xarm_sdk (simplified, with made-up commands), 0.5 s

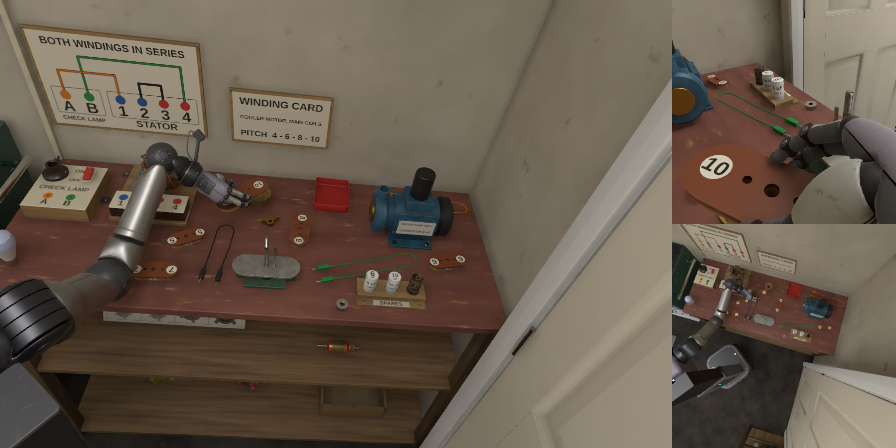R 166 -694 138, -18 -76 -63, -97 24 -1, 47, tips 13 8 105, 21 67 105, 4 69 105, -9 36 48. Base. Camera -467 -92 921, 36 -61 -71, -80 -60 12
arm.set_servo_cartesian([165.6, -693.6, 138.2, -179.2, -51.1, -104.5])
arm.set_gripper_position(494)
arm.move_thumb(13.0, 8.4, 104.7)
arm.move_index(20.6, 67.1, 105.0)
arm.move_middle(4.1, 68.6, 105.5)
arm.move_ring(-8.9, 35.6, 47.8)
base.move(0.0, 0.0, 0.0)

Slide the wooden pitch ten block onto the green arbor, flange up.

arm.set_servo_cartesian([45.3, -636.3, 181.9, -179.7, -41.8, -138.2])
arm.set_gripper_position(336)
arm.move_thumb(14.2, 30.6, 101.5)
arm.move_index(19.3, 59.9, 104.2)
arm.move_middle(5.1, 56.7, 101.9)
arm.move_ring(-8.8, 35.8, 47.1)
base.move(0.1, 0.0, 0.0)
